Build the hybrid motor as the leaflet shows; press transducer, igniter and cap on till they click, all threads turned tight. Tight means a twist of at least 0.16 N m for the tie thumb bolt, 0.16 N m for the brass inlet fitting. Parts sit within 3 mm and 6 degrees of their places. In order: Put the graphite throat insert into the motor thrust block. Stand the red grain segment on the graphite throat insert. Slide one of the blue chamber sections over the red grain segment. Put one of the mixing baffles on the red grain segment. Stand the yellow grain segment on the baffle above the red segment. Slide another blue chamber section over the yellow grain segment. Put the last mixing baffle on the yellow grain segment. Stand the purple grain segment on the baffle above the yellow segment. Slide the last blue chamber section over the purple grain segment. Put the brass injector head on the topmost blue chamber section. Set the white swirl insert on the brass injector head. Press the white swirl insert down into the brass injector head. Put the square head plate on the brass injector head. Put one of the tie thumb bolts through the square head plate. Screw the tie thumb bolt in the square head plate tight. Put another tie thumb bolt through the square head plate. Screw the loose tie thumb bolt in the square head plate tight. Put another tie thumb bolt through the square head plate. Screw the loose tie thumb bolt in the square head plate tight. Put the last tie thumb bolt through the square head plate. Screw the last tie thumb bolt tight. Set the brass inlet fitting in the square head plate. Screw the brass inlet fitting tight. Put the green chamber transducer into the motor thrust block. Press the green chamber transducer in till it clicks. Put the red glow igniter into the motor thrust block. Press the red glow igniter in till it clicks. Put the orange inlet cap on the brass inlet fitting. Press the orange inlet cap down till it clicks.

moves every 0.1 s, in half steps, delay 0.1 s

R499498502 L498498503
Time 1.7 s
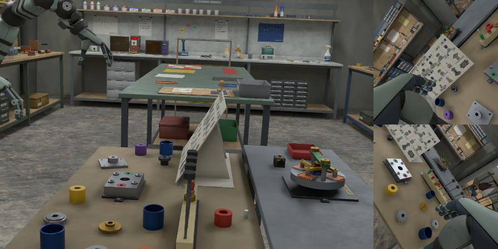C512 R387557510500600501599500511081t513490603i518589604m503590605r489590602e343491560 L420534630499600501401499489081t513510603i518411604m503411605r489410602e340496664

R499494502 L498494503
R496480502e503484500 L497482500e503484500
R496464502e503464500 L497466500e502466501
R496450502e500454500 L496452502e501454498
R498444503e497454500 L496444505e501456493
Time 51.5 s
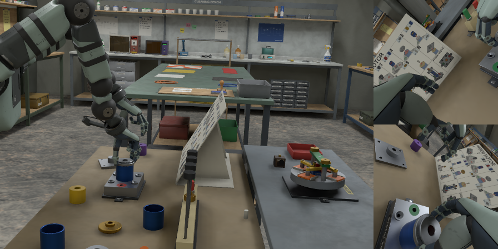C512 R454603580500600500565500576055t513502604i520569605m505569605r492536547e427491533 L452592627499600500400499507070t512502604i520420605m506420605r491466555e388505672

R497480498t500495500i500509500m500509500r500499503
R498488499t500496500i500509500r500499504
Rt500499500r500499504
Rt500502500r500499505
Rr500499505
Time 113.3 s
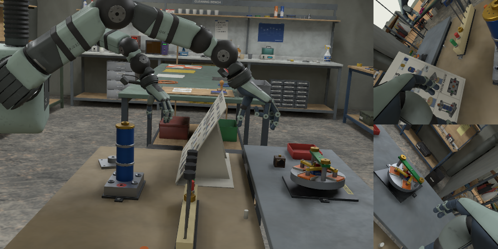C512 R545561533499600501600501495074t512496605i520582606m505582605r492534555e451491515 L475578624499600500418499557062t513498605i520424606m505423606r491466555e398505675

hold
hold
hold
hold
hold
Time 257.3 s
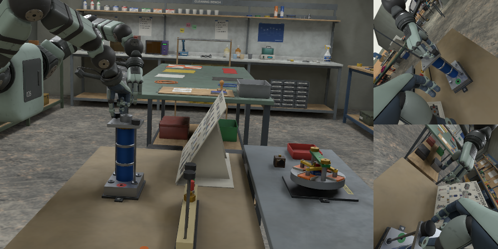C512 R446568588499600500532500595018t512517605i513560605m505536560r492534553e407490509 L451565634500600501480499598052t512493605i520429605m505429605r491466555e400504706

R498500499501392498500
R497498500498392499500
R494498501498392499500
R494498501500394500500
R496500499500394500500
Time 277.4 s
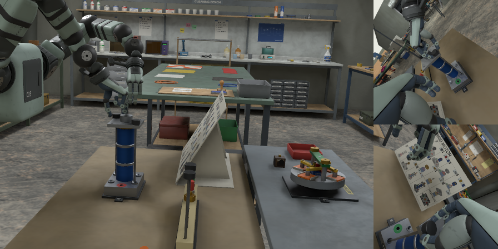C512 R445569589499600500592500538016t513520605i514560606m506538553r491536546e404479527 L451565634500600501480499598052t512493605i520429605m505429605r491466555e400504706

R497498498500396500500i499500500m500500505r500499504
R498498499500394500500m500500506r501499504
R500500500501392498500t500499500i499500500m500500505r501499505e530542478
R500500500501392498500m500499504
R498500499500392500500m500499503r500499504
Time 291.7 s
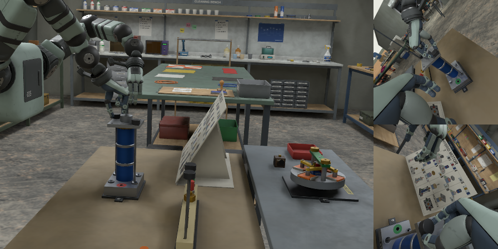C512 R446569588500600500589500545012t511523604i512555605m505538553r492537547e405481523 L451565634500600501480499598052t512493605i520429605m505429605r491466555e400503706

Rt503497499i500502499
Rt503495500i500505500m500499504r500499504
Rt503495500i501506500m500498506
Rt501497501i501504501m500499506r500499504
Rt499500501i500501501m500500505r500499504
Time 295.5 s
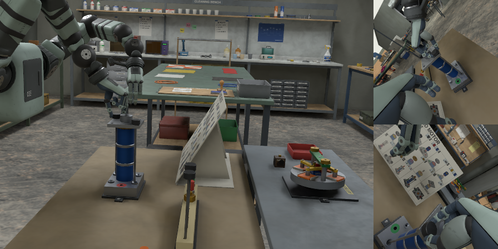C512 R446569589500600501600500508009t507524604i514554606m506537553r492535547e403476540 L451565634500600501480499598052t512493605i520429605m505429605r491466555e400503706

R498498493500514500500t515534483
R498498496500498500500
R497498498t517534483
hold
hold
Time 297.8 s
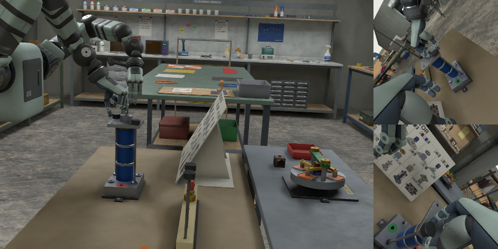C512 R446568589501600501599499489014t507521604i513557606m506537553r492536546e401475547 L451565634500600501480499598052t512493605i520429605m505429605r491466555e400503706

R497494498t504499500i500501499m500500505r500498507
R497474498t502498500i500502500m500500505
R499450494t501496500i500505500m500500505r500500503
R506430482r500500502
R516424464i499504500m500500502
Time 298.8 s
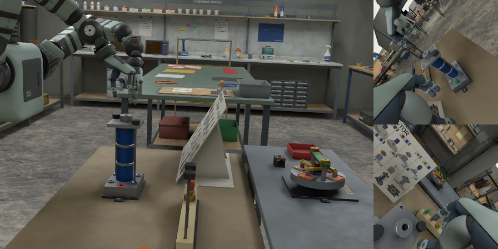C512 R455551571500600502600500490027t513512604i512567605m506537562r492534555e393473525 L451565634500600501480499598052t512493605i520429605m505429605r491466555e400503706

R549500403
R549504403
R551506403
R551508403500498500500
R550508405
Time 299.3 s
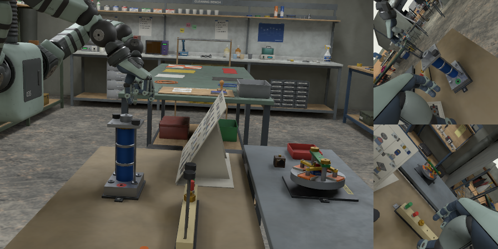C512 R467552548500600501600500491027t513512604i512567605m506537562r492534555e393480507 L451565634500600501480499598052t512493605i520429605m505429605r491466555e400503706

R549510403
R550512405
R549514406e517536472
R549516406498498499500
R549520406
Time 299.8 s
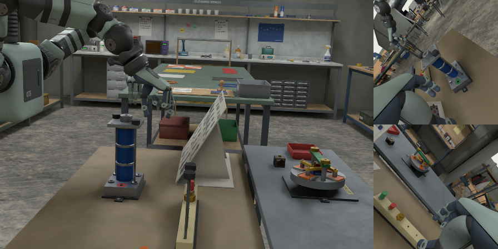C512 R482555520500600501600500492027t513512604i512567605m506537562r492534555e395489498 L451565634500600501480499598052t512493605i520429605m505429605r491466555e400503706

R551522407
R549524409500498500500
R547528412
R540532424
R533534439
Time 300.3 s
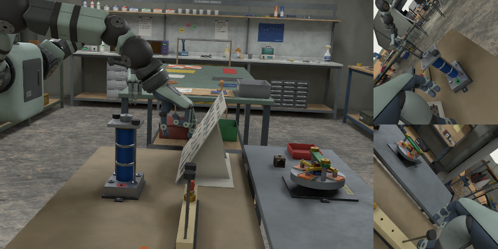C512 R496562495499600501600501494027t513512604i512567605m506537562r492534555e403498495 L451565634500600501480499598052t512493605i520429605m505429605r491466555e400503706

R520532462
R509526482
R502512494
R498502499
R497498500500498500500
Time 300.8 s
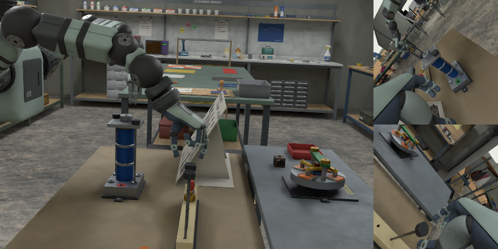C512 R501570485500600501600500494027t513512604i512567605m506537562r492534555e408505495 L451565634500600501480499598052t512493605i520429605m505429605r491466555e400503706

hold
hold
hold
hold
R496498505
R498496506
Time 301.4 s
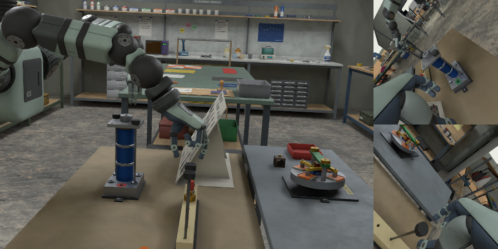C512 R501570485499600501600501495027t513512604i512567605m506537562r492534555e408505495 L451565634500600501480499598052t512493605i520429605m505429605r491466555e400503706

hold
hold
hold
R500508500t500504500i500497500
R501518498t500506500i500495500
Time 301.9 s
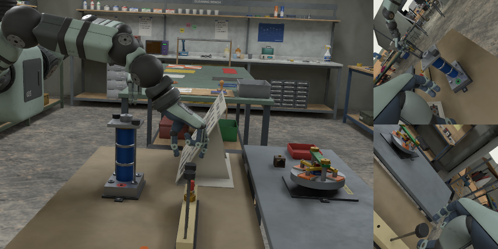C512 R501570486500600501600501495027t513512604i512567605m506537562r492534555e408505496 L451565634500600501480499598052t512493605i520429605m505429605r491466555e400503706

R501524498
R500526500t500504500i500496500
R499522502t500503500i500496500
R499514502t500503500i500496500
Rt500503500i500496500
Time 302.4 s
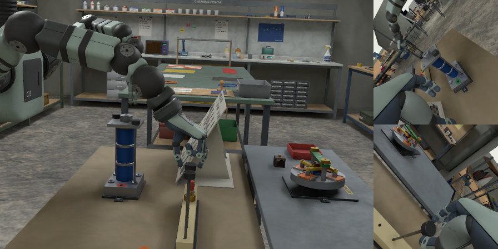C512 R502576485499600501600501495018t513519604i512561605m506537562r492534555e410507495 L451565634500600501480499598052t512493605i520429605m505429605r491466555e400503706

Rt500503500i500496500
Rt500503500i500496500
Rt500504500i500498500
Rt500504499i501496499
Rt500508498i501492498m500500498r500500498
Rt501510497i502489497m500500497
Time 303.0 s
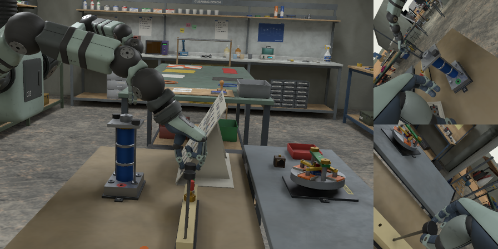C512 R502576485500600501600501495013t513522605i512558605m506537562r492534555e410508495 L451565634500600501480499598052t512493605i520429605m505429605r491466555e400503706

Rr500500497
Rt501511497i502488497m500500497
Rr500500498
Ri501489497m500500497r500500498
R497494500r500500498
R497478500500486497500
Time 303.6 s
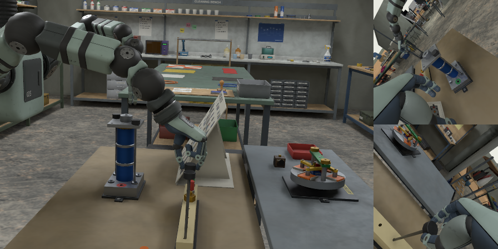C512 R502576485500600501600501495011t513523604i513556605m506537557r492534551e410508495 L451565634500600501480499598052t512493605i520429605m505429605r491466555e400503706

R497456500500472497500m500500498r500500498
R496432499500466500500
R496412502500464500500
R495406506498464499500i501488497m500501498r500501498
R492408514498464499500t501513496i502487496
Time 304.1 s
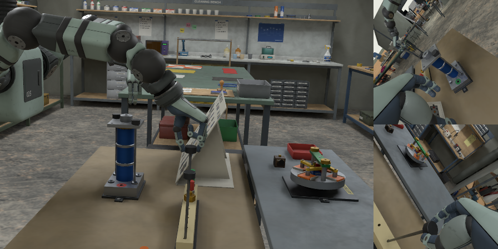C512 R502564485500600501598500517011t513523604i513556605m506537555r492534549e409505496 L451565634500600501480499598052t512493605i520429605m505429605r491466555e400503706

R483422535500464500500t501514496i502485496
R477436555501466498500r500501499
R470446570501466498500
R467452574500464500500
R468458576500464500500
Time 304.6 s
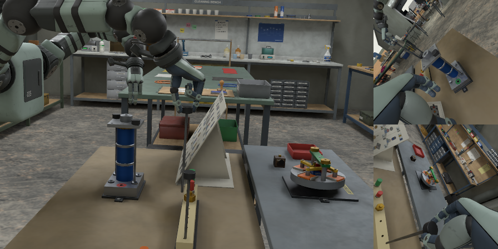C512 R498544496502600501588498548011t513523604i512556605m506538553r492536547e406497500 L451565634500600501480499598052t512493605i520429605m505429605r491466555e400503706

R468462579500464500500
R467462581500464500500
R466464578500466500500
R466466578501466498500
R467468581501464498500
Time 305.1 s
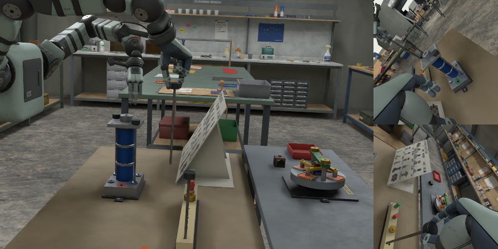C512 R490534516501600501567498574011t513523604i512556605m506538553r492536547e402489504 L451565634500600501480499598052t512493605i520429605m505429605r491466555e400503706

R467468581500464500500
R467470581500464500500
R467472581500466500500
R464472581501468498500
R464472581500480500500
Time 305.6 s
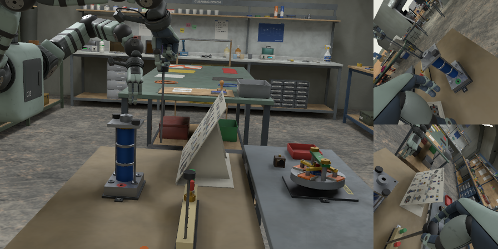C512 R483526538502600502540498592011t513523604i512556605m506538553r492536547e401485509 L451565634500600501480499598052t512493605i520429605m505429605r491466555e400503706

R467474581500492500500e498488516
R467476581e498490516
R465478582
R465480582
R465482582
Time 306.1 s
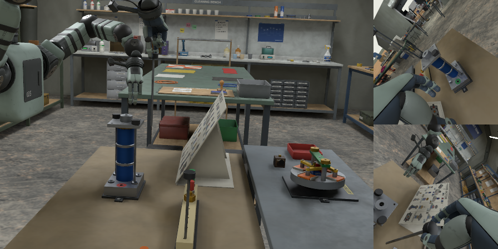C512 R474520560502600502531498595011t513523604i512556605m506538553r492536547e399481513 L451565634499600501480499598052t512493605i520429605m505429605r491466555e400504706

R465484582
R465488582
R468498572
R473506560
R482514539
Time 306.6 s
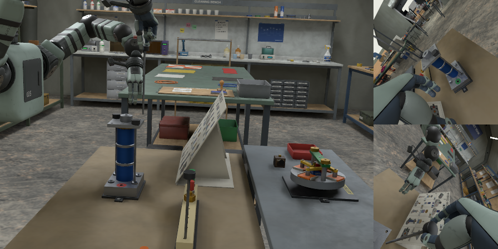C512 R467516580502600502531498595011t513523604i512556605m506538553r492536547e398477519 L451565634500600501480499598052t512493605i520429605m505429605r491466555e400504706

R489516520
R493510505
hold
hold
hold
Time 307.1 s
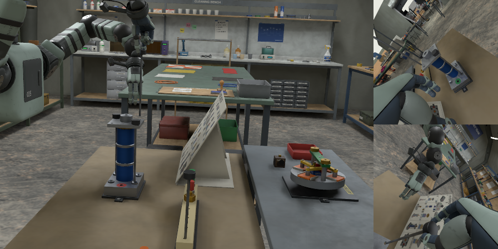C512 R464520588502600502531498595011t513523604i512556605m506538553r492536547e399477521 L451565634500600501480499598052t512493605i520429605m505429605r491466555e400504706

hold
hold
R498500496
R499500494
hold
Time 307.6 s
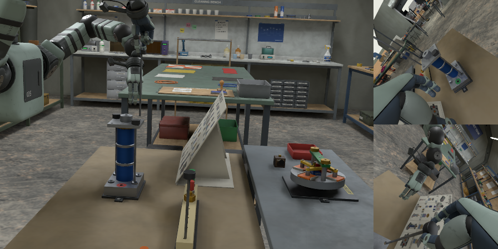C512 R464520588502600502531498595011t513523604i512556605m506538553r492536547e399477520 L451565634500600501480499598052t512493605i520429605m505429605r491466555e400504706

hold
hold
R496504502
R493510505
R495508503
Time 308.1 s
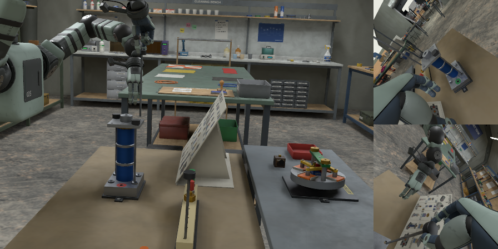C512 R464520588502600502531498595011t513523604i512556605m506538553r492536547e399477520 L451565634500600501480499598052t512493605i520429605m505429605r491466555e400504706

hold
hold
hold
R497502498
R500504497
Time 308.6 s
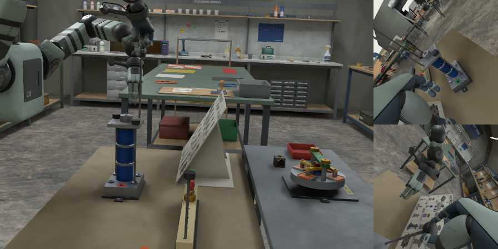C512 R464521588502600502531498595011t513523604i512556605m506538553r492536547e399478520 L451565634500600501480499598052t512493605i520429605m505429605r491466555e400504706

R500506497
R498508499
R497510498
R497510498
hold
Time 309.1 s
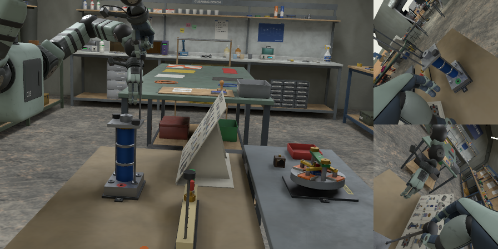C512 R464523588502600502531498595011t513523604i512556605m506538553r492536547e399478520 L451565634500600501480499598052t512493605i520429605m505429605r491466555e400504706

hold
hold
R497508498500486500500
R497518498500470500500
R500532497503464500500
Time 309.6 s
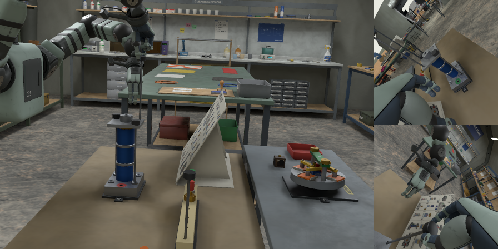C512 R464525588502600502528498596011t513523604i512556605m506538553r492536547e400479519 L451565634500600501480499598052t512493605i520429605m505429605r491466555e400504706

R500542497503464500500
R498548496500464500500
R495548496500464500500
R496550499500464500500
R497550498500464500500
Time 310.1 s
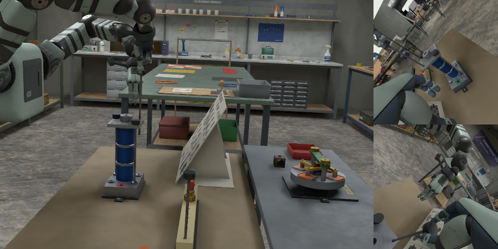C512 R464536588501600503495497600011t513523604i512556605m506538553r492536547e407484520 L451565634500600501480499598052t512493605i520429605m505429605r491466555e400504706

R497550498500464500500
R497550498502466501500
R497552498502464501500
R497552498500464500500
R498546499500464500500
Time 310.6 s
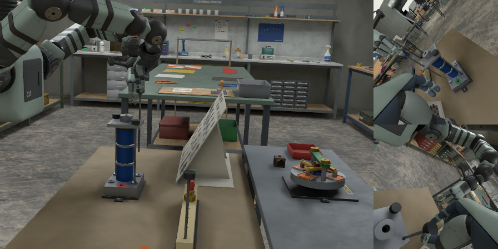C512 R464549588500600504466496594011t513523604i512556605m506538553r492536547e415490524 L451565634500600501480499598052t512493605i520429605m505429605r491466555e400504706

R498540499501464498500
R497532498501466498500
R497522498500470500500
R497510498500482500500
hold
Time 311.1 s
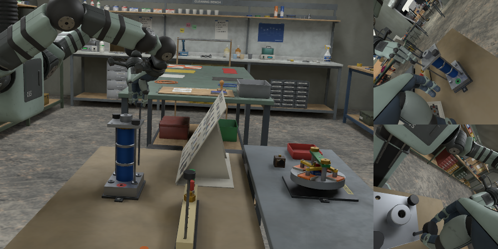C512 R464560588499600504436496576011t513523604i512556605m506538553r492536547e422496532 L451565634500600501480499598052t512493605i520429605m505429605r491466555e400504706

hold
hold
hold
R497504498
R497514498
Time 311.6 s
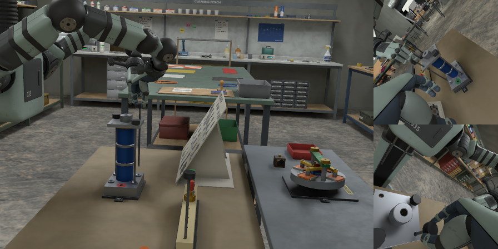C512 R464561588499600504434496575011t513523604i512556605m506538553r492536547e422496532 L451565634500600501480499598052t512493605i520429605m505429605r491466555e400504706

R497526498
R497534498
R498528496
R498516499500500500500
R497508498
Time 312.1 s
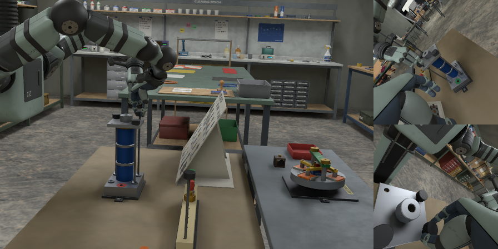C512 R464567587499600504434496575011t513523604i512556605m506538553r492536547e423498533 L451565634500600501480499598052t512493605i520429605m505429605r491466555e400504706

R497504498
R495502496t500511497i502487496
R495502496501500498500t501507499i502492498r499501500
R495502496t501505499i501493498
Rt501507499i501492498
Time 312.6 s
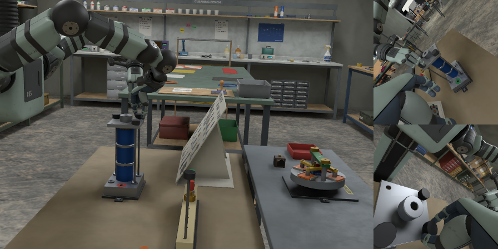C512 R464569587499600504434496575012t513523604i512556605m506538553r492536547e424498533 L451565634500600501480499598052t512493605i520429605m505429605r491466555e400504706

Rt501509498i501490497
Rt502511498i502489497
R497502498500506500500t502513497i502487496
R497500498500542500500t502515496i502485495e491496463
R496500499500580500500
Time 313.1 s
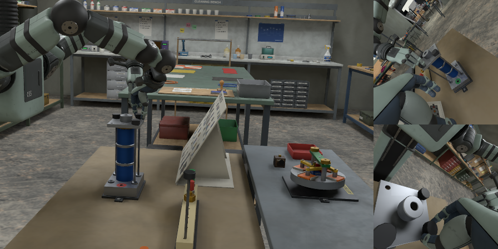C512 R464569587500600505435496576012t513522604i513555605m506538553r491537547e423498532 L451565634500600501480499598052t512493605i520429605m505429605r491466555e400504706

R497500498500600500500
R498500499501602498500t502510498i502491498
R498500499501602498500t503511497i502489497
R498500499500604500500t503513496i502487496
R498500499500604500500t504514496i502485495
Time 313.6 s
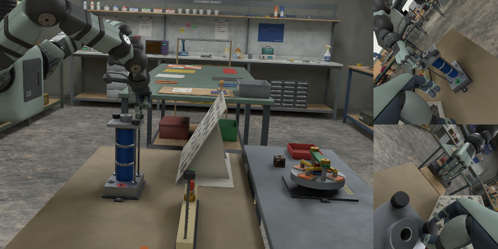C512 R464569588503600503522496598012t512523604i513556605m506538553r491537547e414493516 L451565634500600501480499598052t512493605i520429605m505429605r491466555e400503706

R497500500500602500500e483470525
R497500500500602500500
R498500499501602498500
R498500499501604498500
R500500500500604500500
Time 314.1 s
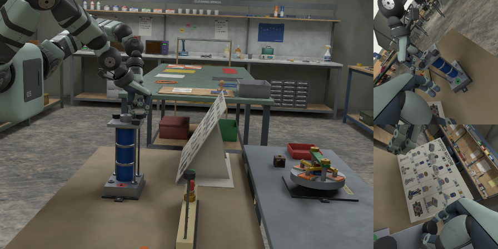C512 R464569588504600500587497549011t513523604i513555605m506538553r491537547e409483525 L451565634499600501480499598052t512493605i520429605m505429605r491466555e400503706

R500502500500602500500
R498500499500602500500
R500500497501604498500
R498502499501598498500e517542598
R498500499501562498500t502513497i502488497
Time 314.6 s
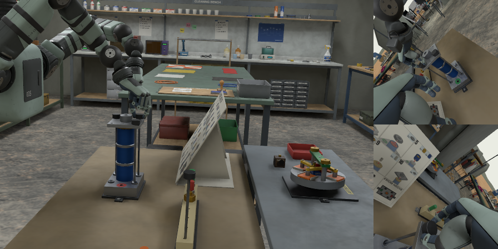C512 R464569587502600497587497451012t513522604i513555605m506538553r491537547e408481558 L451565634500600501480499598052t512493605i520429605m505429605r491466555e400503706

R498500499500524500500t502515496i502486496
R497500498t503515496
hold
Rt502509498i501491498
R497496498504496501500t500503499i500497499
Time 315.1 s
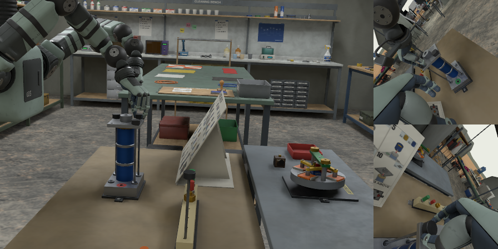C512 R464569587501600496576497435012t513523604i513555605m506538553r491537547e409485565 L451565634500600501480499598052t512493605i520429605m505429605r491466555e400503706

R497494498508488503500t499500500i501500500
R498494496508452503500t499499500i501500500
R498494496503416502500i501500500e502476404
R495496496500398500500t500499500
R497498498500394500500t500497500i500502500
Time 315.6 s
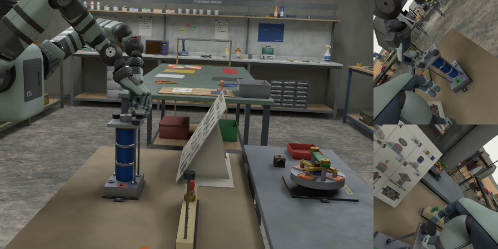C512 R464568587500600500596500473014t512521604i514557606m506538553r491537547e409481552 L451565634500600501480499598052t512493605i520429605m505429605r491466555e400503706

R498500499502392501500i499502500
R498500499500392500500t500498500i499502499
R498500499500394500500m500500501r500499501
R498498499500394500500i500501500m500499505r500498505e515550417
R498498499501392498500m500498506r501498505
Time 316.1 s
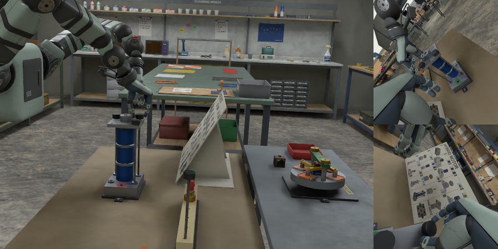C512 R464568587499600500577501564018t512518604i513560605m506538553r491536547e410485522 L451565634500600501480499598052t512493605i520429605m505429605r491466555e400503706

R498498499501392498500m500499506r501498506
R498498499500392500500m500500505r500499504
R497500500500392500500r500500503
R497500500500392500500r500500502
R497500500500392500500
